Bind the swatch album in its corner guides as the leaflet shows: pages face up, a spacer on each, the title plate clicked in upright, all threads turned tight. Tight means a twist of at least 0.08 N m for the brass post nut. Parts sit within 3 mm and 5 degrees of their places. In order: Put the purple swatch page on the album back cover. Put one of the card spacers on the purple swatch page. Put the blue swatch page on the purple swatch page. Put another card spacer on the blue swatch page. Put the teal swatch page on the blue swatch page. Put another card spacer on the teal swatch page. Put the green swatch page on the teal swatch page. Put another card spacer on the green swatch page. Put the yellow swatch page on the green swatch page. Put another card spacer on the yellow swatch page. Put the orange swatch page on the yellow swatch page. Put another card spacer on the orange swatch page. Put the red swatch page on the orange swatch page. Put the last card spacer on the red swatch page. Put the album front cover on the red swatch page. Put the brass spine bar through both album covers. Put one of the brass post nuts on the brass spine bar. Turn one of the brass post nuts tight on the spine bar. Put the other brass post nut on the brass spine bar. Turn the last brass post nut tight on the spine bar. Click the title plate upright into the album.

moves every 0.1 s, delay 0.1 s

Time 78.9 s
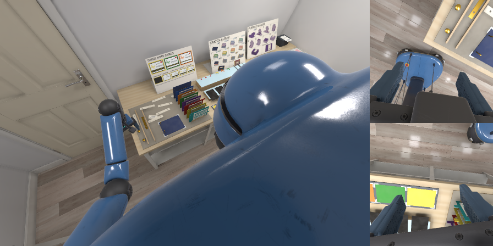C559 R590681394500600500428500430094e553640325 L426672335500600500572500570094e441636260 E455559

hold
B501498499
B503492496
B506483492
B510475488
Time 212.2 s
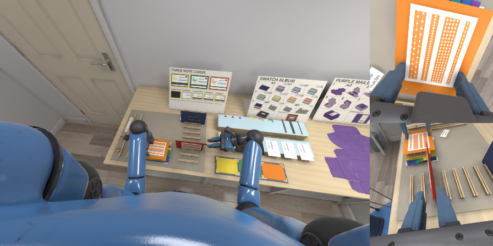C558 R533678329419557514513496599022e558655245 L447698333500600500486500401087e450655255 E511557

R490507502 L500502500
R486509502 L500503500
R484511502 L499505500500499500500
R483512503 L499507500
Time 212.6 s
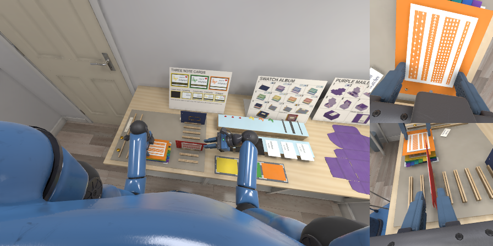C558 R528681330419557513513496599022e558655245 L447699333500600500486500401087e450655254 E511557

R483511503 L500510500
R485510502 L500511500
R489508501 L500508500
R493505501 L500505500
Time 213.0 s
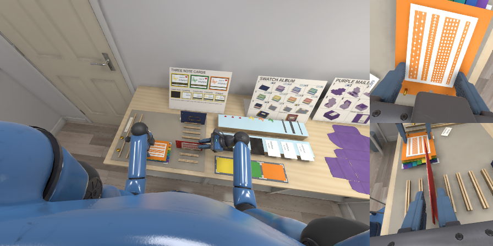C558 R521686331419557513513496599022e557655244 L447703333500600500487500401087e450655254 E511557

hold
R500500500
hold
R500500500500500500478 L500500500500500500510
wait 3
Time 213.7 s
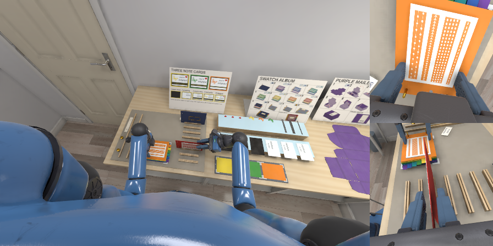C558 R520687331419557513513496599022e557655244 L447704333500600500487500401087e450655254 E511557

hold
hold
hold
hold
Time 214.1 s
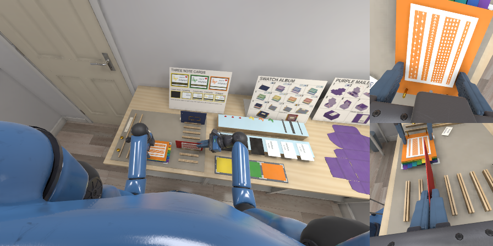C558 R520687331419557513513496599005e557655244 L447704333500600500487500401094e450655254 E511557

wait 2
R500496500 L500494500
R500491499 L499489500500499500460
R500482499 L495486502500496500460
R500475499 L491486505500492500460
